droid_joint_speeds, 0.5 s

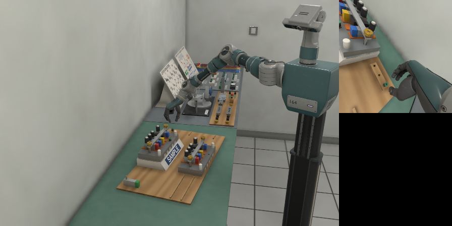R joints 78 117 -133 66 -3 22 105, 82 -759 97, -1 1 -100, 79 -61 -1, 25, tips 15 27 124, 23 66 125, 6 67 126, -10 40 66, -21 39 60. Torso joints 842. Base. Camera 1581 572 959, -69 -62 -38, -67 74 -1

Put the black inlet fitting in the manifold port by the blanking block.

[0.32, -0.03, -0.27, -0.12, -0.03, -0.01, -0.05, 0.75, 0.000, 0.000, 0.000, 0.000, 0.000, 0.000, 0.000, 0.000, 0.000, 0.000, 0.000, 0.000, 0.000, 0.000, 0.000, 0.000, 0.000, 0.000, 0.000]
